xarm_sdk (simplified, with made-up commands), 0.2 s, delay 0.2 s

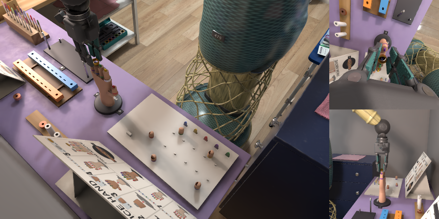R 654 -200 1054, 0 0 -100, -100 -4 0, 24. Camera 952 375 1628, -44 -37 -82, -67 74 2
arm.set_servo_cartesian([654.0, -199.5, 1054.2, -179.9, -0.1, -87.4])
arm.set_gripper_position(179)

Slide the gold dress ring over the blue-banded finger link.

arm.set_servo_cartesian([653.7, -199.2, 1045.3, -179.9, -0.1, -87.4])
arm.set_gripper_position(0)
